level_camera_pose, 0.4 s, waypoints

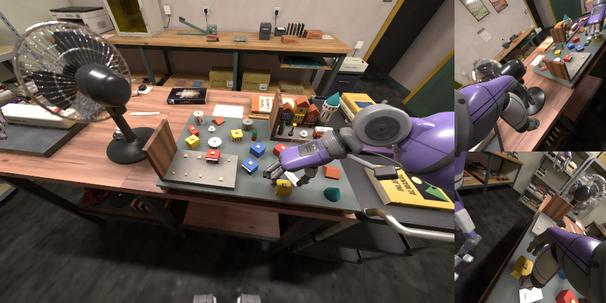R 164 367 213, 0 100 0, -99 0 12, 53, tips 15 13 124, 24 81 125, 6 81 125, -10 40 67. L -431 182 189, 0 100 0, -49 0 -87, 29, tips 15 -24 124, 24 -68 125, 6 -70 125, -10 -40 66. Base. Head 0 49. Camera 464, 0 75 66, 100 0 0
R541592303500600500401500512053t500500500i500500500m500500500r500500500 L392545297500600500451500413029t500500500i500500500m500500500r500500500 B500500500 E500500

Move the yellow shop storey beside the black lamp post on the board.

R541598303500600500401500512054 L392545297500600500451500413030m500499500
